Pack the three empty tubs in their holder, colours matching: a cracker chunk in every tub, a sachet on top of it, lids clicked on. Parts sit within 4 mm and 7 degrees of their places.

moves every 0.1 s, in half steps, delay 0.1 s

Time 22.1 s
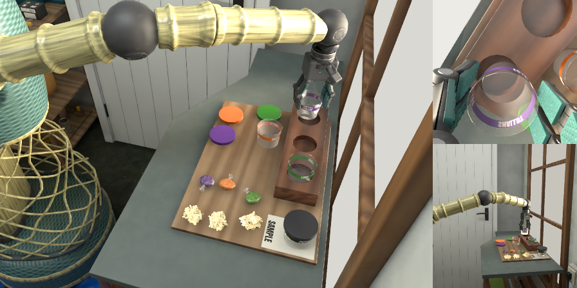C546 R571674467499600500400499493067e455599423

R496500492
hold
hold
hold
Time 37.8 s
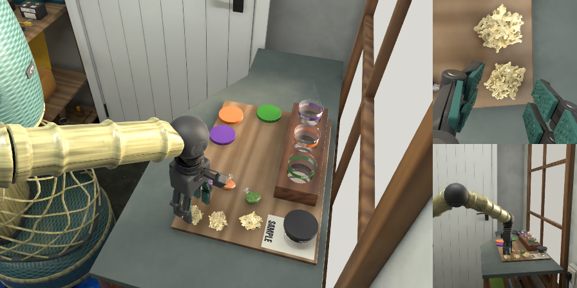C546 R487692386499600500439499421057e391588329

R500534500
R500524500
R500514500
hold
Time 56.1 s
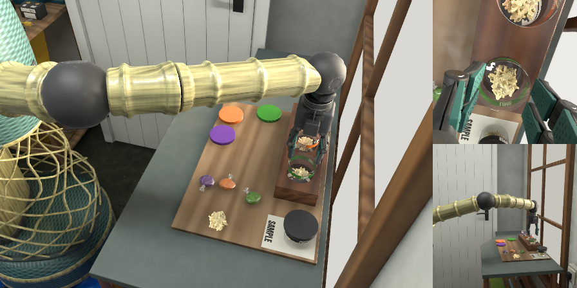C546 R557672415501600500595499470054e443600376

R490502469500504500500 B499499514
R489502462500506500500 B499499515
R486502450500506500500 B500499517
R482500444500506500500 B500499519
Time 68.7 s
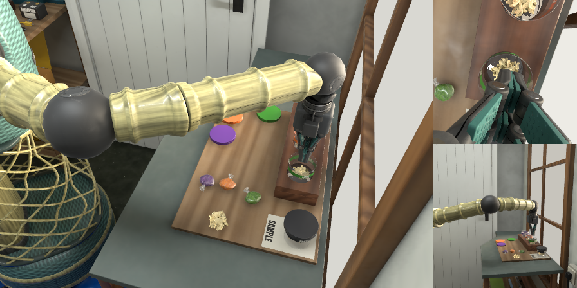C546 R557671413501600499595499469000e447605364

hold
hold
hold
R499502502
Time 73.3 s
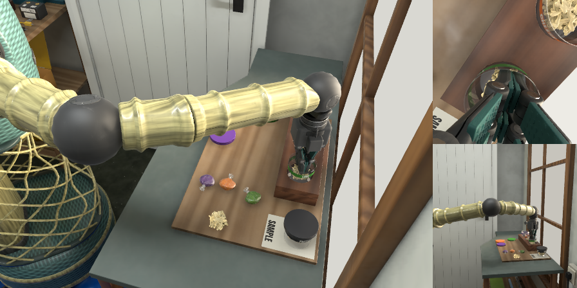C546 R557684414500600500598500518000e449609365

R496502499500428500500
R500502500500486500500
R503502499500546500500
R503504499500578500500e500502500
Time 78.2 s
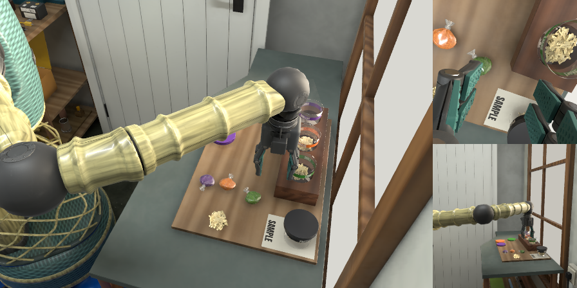C546 R534672399501600501598499483061e429615344

R407526447499484502500
R409532447499482502500
R410538450499482502500
R417542454499486502500
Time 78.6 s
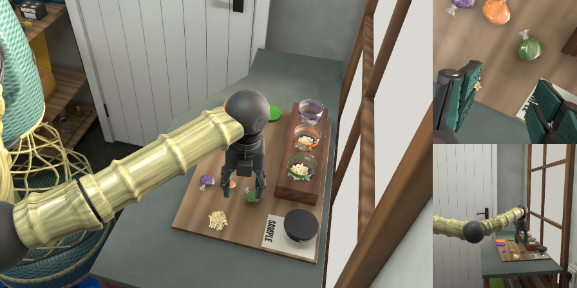C546 R514677388501600500600499495061e412635330

R438544466499490504500
R463542478499492504500
R484526492
R494510498
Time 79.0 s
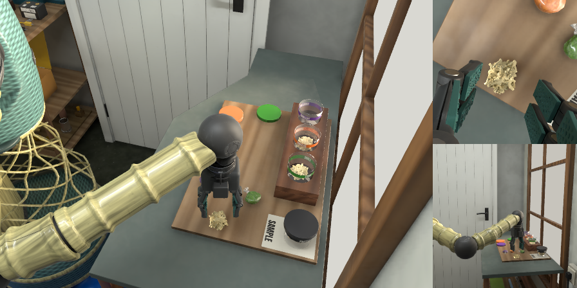C546 R503686382500600500600500503061e399653326

hold
R500500500500500500500
R498504499500498500500
R498522499500494500500
R497542501500490500500
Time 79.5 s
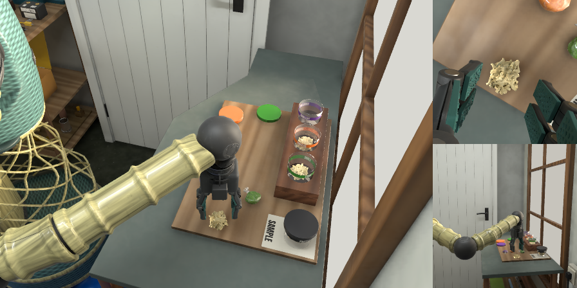C546 R503686381500600500600500503061e399654325

R499550502500490500500
R500546500500494500500
R500534500
R497522501
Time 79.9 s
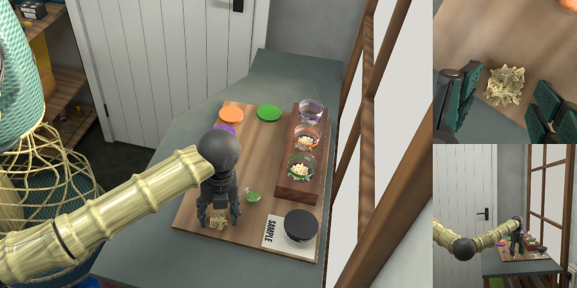C546 R503695381500600500600500509061e397655325

R499512502
hold
hold
hold
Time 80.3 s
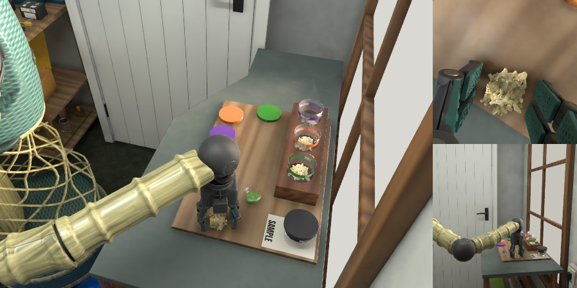C546 R503698381500600500600500509061e397656325

R498500499500500500478
hold
hold
hold
hold
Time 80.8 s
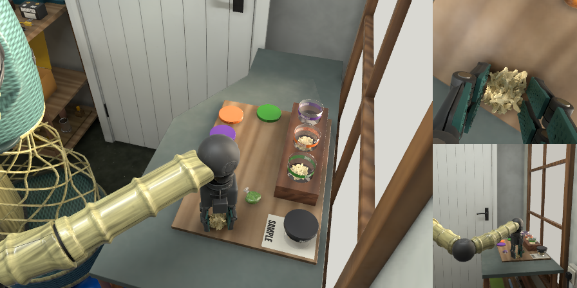C546 R502698381500600500600500509044e397656325

hold
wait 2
R504480506
R512456515500502500500
R527438536500504500500
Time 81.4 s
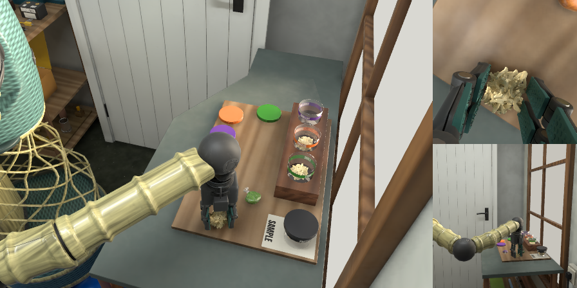C546 R503695382500600500600500509044e397655325

R543434556500506500500
R557440572500508500500
R563450578500510500500
R566458582501510498500
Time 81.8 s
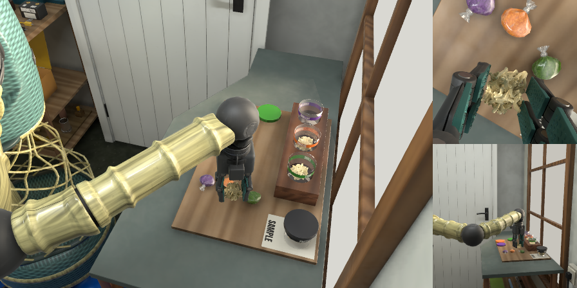C546 R513682395499600500600501504044e410639329

R565466584501510498500
R567470584501510498500
R569474585501512498500e574422572
R568478587501512498500e570436575
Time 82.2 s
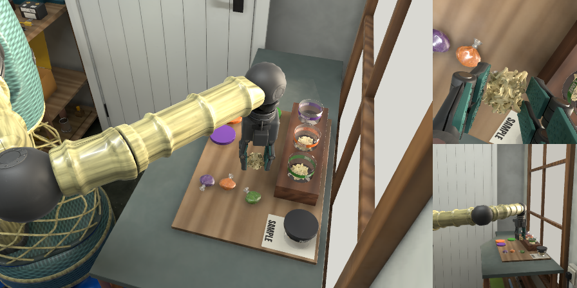C546 R528674412499600500600501496044e427616342

R568482587501510498500
R569484585501510498500
R570486588501510498500
R570488588501510498500
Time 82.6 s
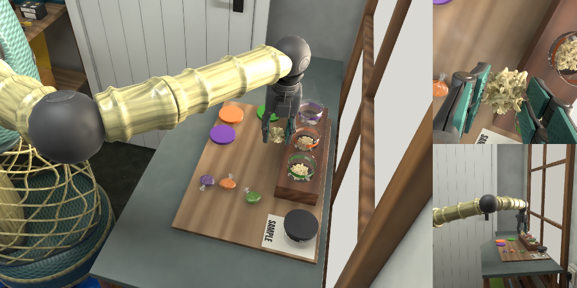C546 R543670431499600499599501488044e443603360

R571490586501512498500
R569494585501512498500
R569498585501510498500
R571504586501508498500
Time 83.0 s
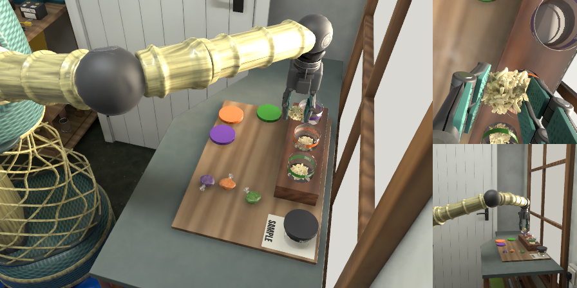C546 R558668450499600499598501480044e457596382

R568508582501506498500
R551518564501504498500
R534524540501504496500
R517516517
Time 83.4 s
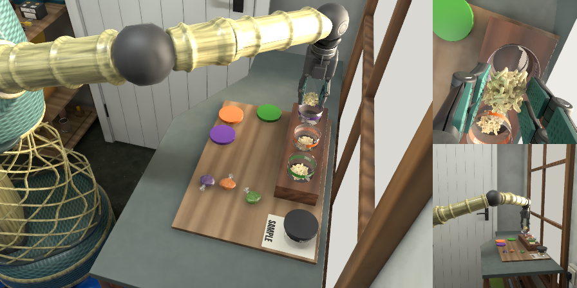C546 R571670466499600500597501476044e467598404

R506506502
hold
hold
R498514499
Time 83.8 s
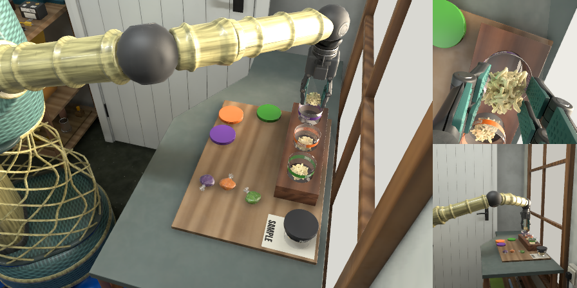C546 R572672468501600500597500475044e469599407

R497526501
R499528502
R500522500
R498512499
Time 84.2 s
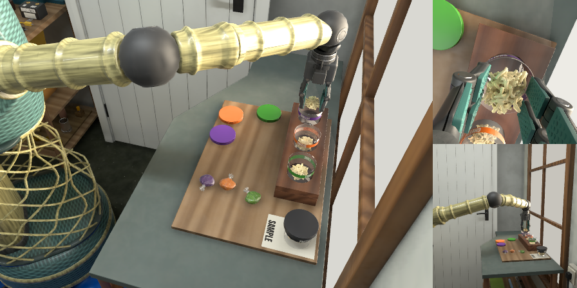C546 R572676468500600500597500475044e469600407

hold
hold
hold
R500500500500500500510
hold
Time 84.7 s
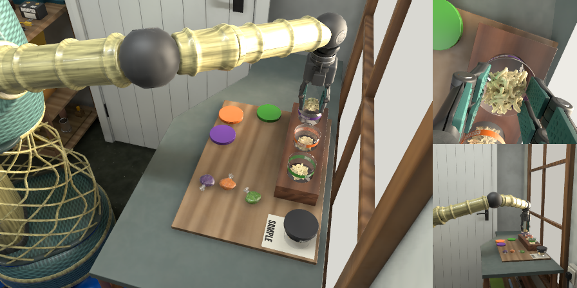C546 R572677468500600500597500475044e469601406

hold
hold
hold
hold
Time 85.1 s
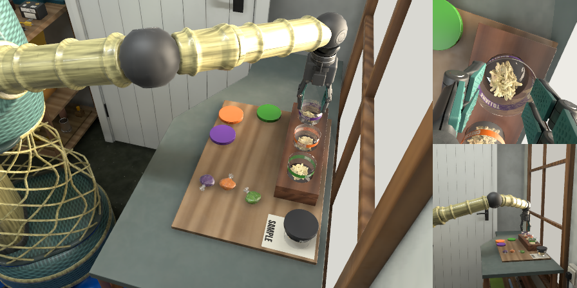C546 R572677468500600500597500475054e469601407

hold
hold
R500500500500532500460
R502498501500566500460
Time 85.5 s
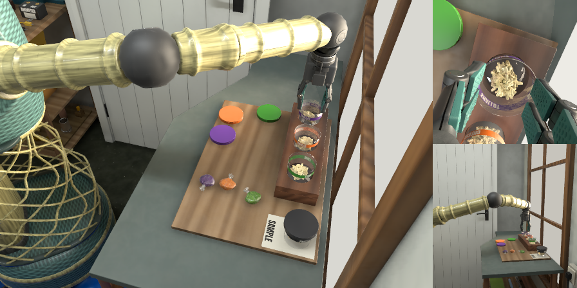C546 R572677468500600500596500472054e469601407

R502498501500580500460
R500502500500576500466
R499512497500546500500
R499520497502516501500
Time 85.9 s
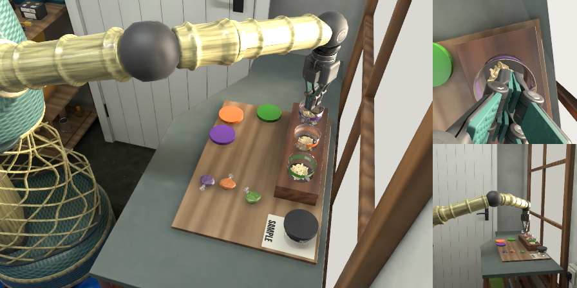C546 R572677468500600500568499426000e469599409

R497524497
R495524496
R495520496
R497516497
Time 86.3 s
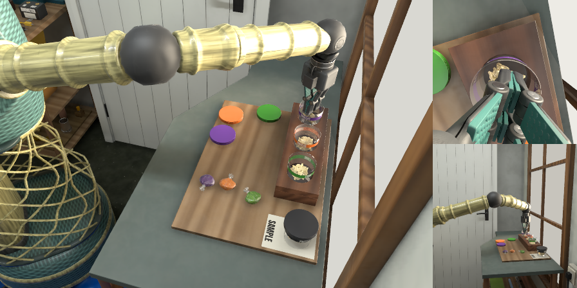C546 R572682468500600500566500425000e470600408

R498514499
R500518500
R501518503
R505518504
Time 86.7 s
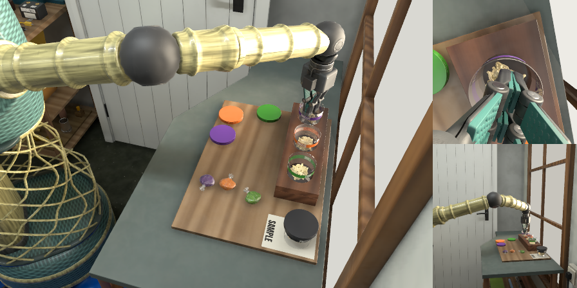C546 R572682467500600500566500425000e470601408

R508518507
R508518507500494500500
R505514508500470500500
R502512507501446498500
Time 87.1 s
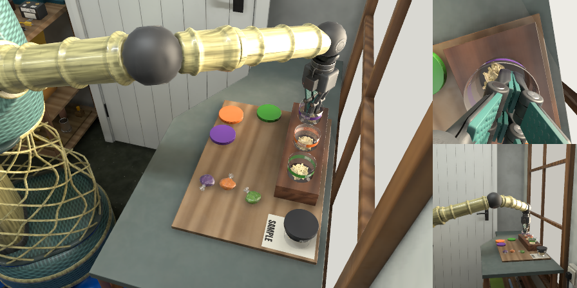C546 R573683468500600499569499427000e470602410

R498512506503442499500
R499512504502456501500
R499512504502504501500
R499512504502554501500
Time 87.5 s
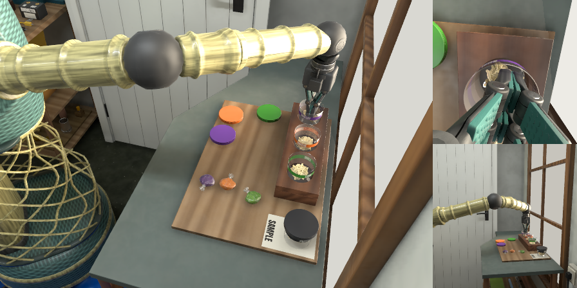C546 R573683468501600499588499453000e471603409

R499512502502582501500
R500512500502588501500
R500512500502578501500
R500512500501558503500
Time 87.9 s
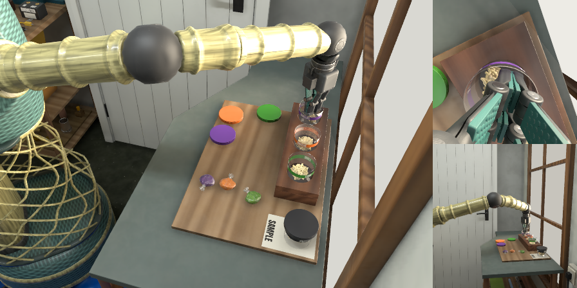C546 R573683468501600500549499413000e470601410

R501512503501508503500
R500512504500456500500
R498512506501426498500
R498512506500414500500
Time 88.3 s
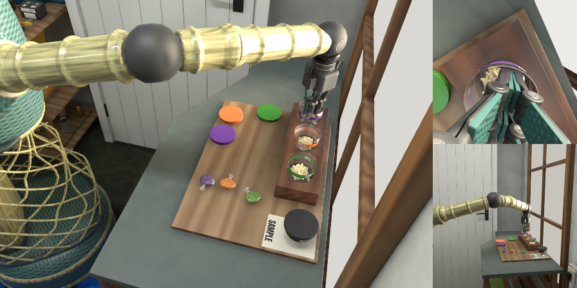C546 R573683468500600499554499416000e471601411

R497512503500416500500
R499512504502432501500
R499514502502484501500
R501514498502540501500e499490504
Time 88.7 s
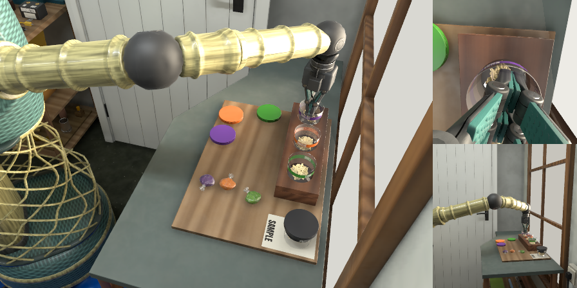C546 R573683469500600500588500453000e471604409

R499516497502570501500
R497516497500574500500
R495518496500548500500
R496518499502512501500
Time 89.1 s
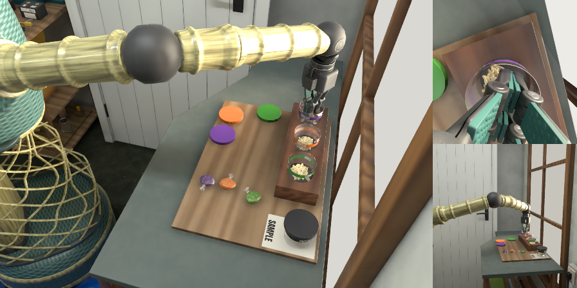C546 R573683468501600499558499419000e470601410

R498518499502474501500
R499518497500448500500
R500520500500452500500
R504520501500468500500
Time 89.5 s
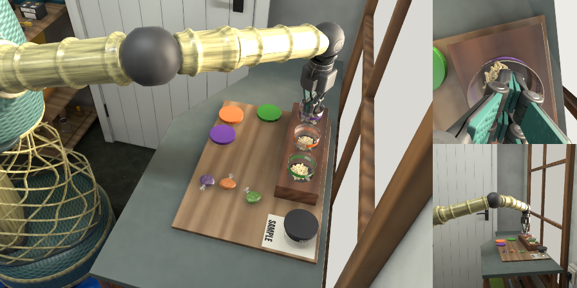C546 R572683468501600500574499433000e470602408

R504520501502484501500
R502520501502494501500
hold
hold
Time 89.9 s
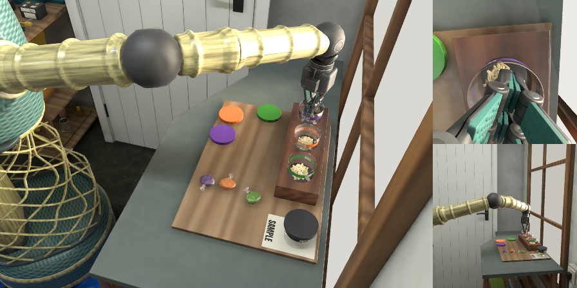C546 R572683468501600500580499440000e470603408

R503504499
R501488498
R500470500
R498454499
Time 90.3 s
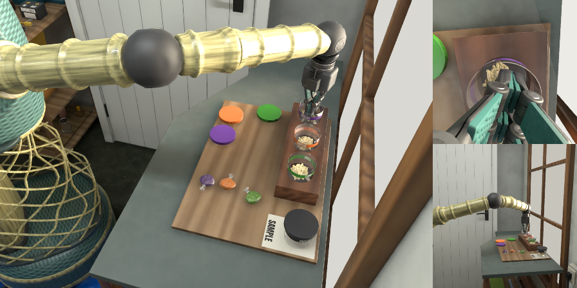C546 R573682468500600500580500441000e470602408

R498468499
R500492500
hold
hold
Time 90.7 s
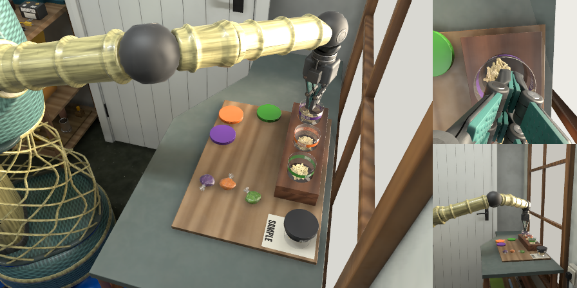C546 R572676468500600500580500441000e469600408

R498498499500500500540
R498496499500500500540
R500498500500500500540
R500502500500500500531
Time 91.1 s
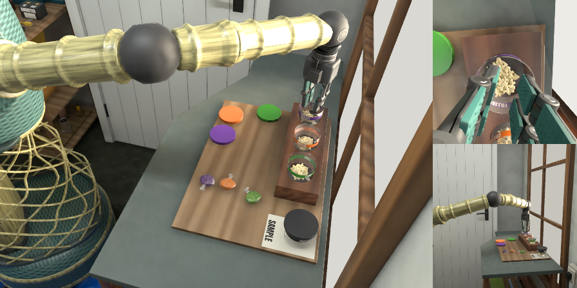C546 R572676468500600500580500441035e469599408

R498502499
hold
hold
hold
R501504503500484500460
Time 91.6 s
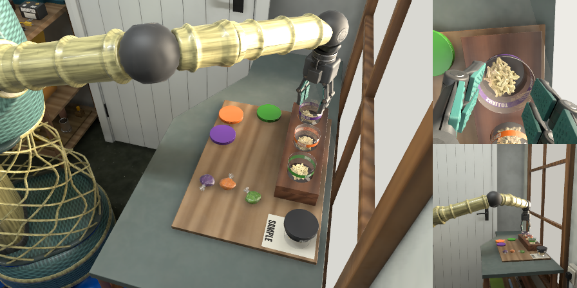C546 R572676468500600500580500441055e469599408

R501506503500472500460
R499508502500480500460
R500510500500494500464
R500516500
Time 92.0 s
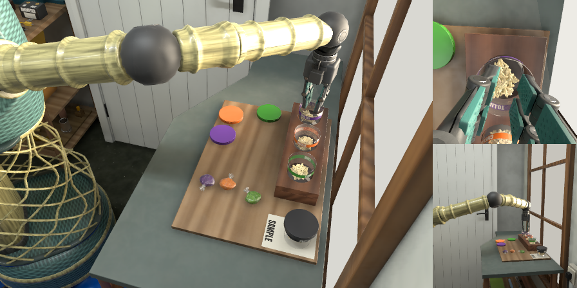C546 R573677469500600500587500452015e470601408

R498524499
R496528499
R496526499
R496518499
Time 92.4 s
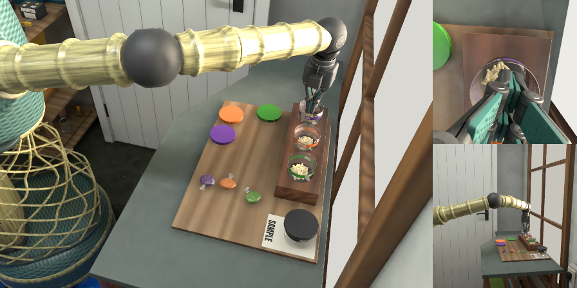C546 R572681469500600500588500452000e470602408

R498512499500494500500
R499508502500464500500
R500506504500434500500
R503506503500428500500
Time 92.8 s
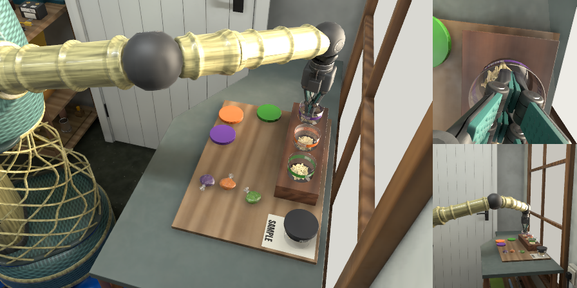C546 R572683469500600500592500462000e471604408

R506506500500436500500
R505508498501454498500
R503508497501472498500
R503510497500494500500
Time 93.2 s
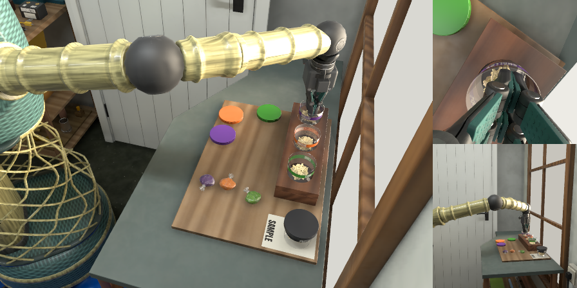C546 R573683469500600500600500506000e471606407

R503510497500514500500
R503510497500536500500
R502510494500556500500
R500512494500570500500
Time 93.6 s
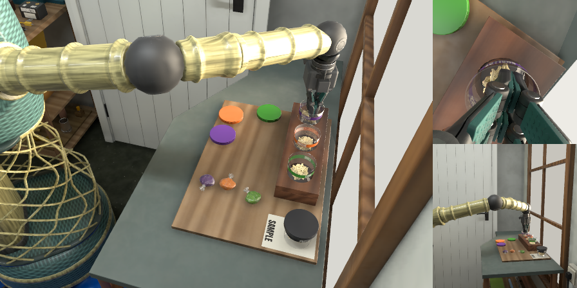C546 R573683469500600500600500497000e471606408

R500510496500580500500
R499510497500584500500
R498508499501584498500
R500506500501576498500
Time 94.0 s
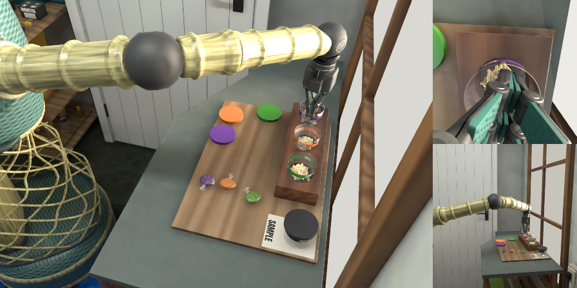C546 R573684468500600499583500444000e471604409

R500502500502564501500e497482509
R499500504502546501500
R499500504500528500500
R499502504500504500500
